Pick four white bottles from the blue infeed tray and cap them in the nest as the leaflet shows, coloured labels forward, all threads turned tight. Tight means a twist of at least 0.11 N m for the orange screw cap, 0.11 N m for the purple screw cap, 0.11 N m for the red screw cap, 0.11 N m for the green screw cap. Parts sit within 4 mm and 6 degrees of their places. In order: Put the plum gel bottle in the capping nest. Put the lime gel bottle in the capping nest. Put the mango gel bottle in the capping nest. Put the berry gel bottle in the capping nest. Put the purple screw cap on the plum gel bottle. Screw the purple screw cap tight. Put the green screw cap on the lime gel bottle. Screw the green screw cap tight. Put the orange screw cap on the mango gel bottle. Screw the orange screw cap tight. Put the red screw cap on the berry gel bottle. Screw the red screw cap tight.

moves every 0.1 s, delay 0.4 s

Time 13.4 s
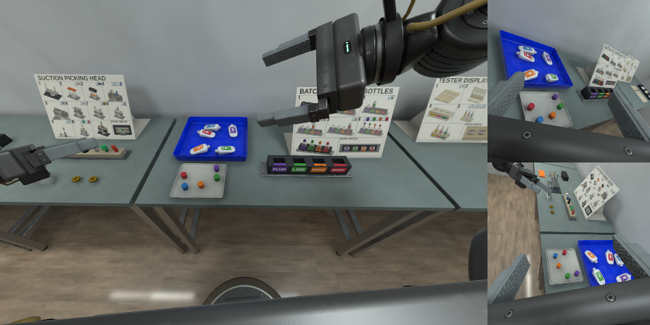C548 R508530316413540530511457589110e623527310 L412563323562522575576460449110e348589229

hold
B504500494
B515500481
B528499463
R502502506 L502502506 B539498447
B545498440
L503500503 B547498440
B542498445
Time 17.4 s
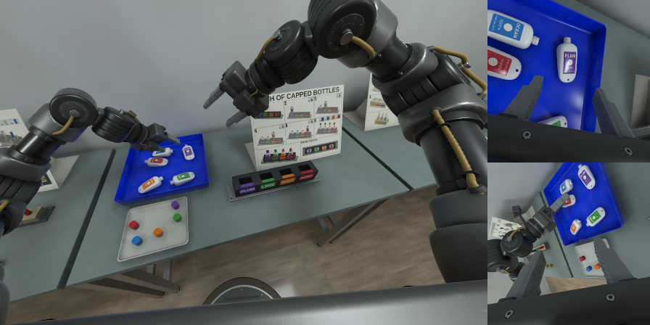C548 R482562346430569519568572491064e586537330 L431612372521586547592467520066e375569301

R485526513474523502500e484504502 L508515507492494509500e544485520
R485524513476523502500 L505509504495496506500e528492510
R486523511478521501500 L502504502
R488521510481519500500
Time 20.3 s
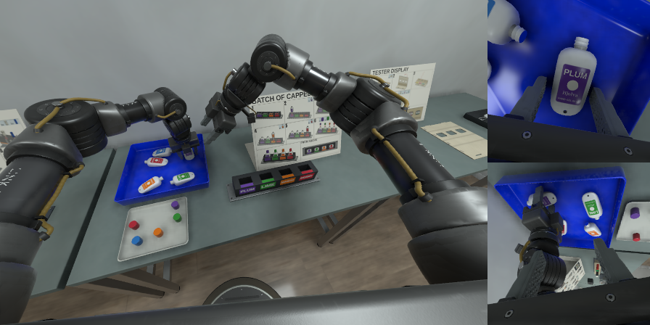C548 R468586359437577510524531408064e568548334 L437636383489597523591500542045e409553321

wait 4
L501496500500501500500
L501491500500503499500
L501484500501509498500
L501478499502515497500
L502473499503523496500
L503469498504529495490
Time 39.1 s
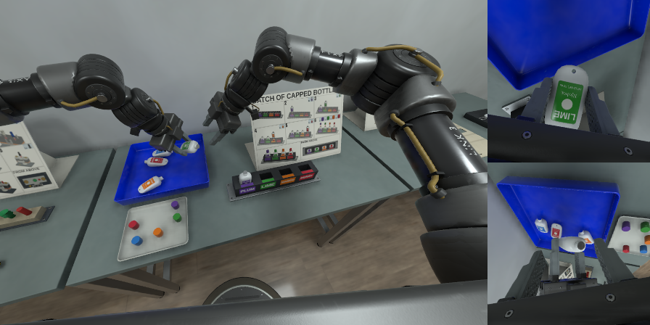C548 R470585358439579510529534410065e571535332 L452601359528590534509462592043e381535304

hold
hold
L500500499
hold
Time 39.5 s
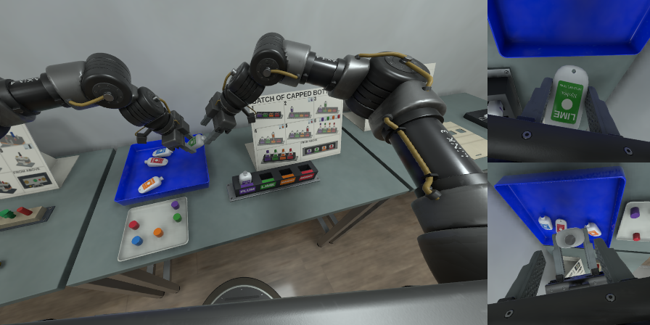C548 R468586359437577510523531408065e570536332 L456600361529588537477469592043e383535306

R498503500500500500494
R494508501501500499500
R489515502501499499492
R484520502
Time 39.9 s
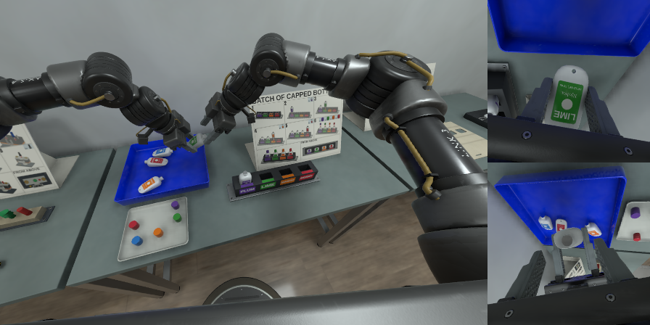C548 R468586359437577510524531408065e571536332 L456600361529588536476470592043e383535306

R484519502
R488513501
R494507501
hold
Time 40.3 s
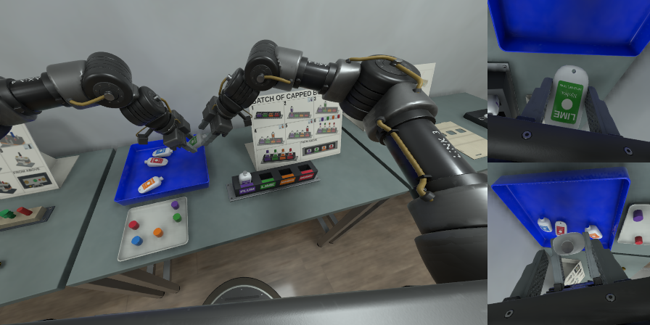C548 R464591360437577510525532408057e566539333 L456600361529588536476470592043e383535306

hold
R501499500500500500460
R500500500500500500460
R500500500500500500460
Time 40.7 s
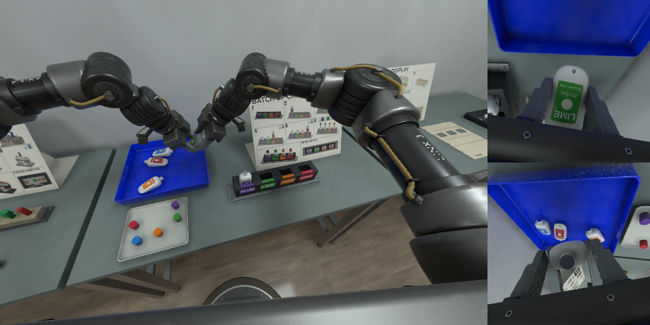C548 R460595360437577510525532408057e563541333 L456600361529588536476470592043e383535306

R500500500500500500490
R500499500500501500490
R500500500500501500490
hold
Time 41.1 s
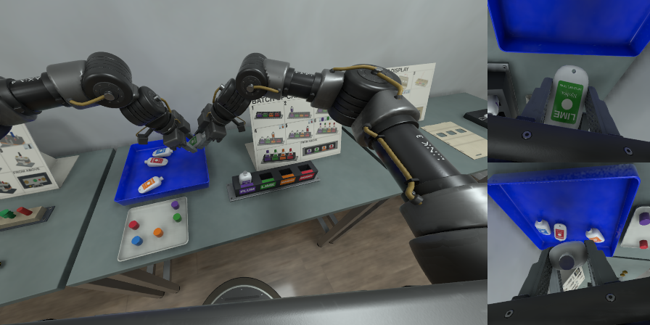C548 R461595360437577510524532408043e563541333 L456600361529588536477470592043e383535306

R500500500
hold
hold
hold
L500500500500499500519
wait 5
R503498499502498499500 L499498499
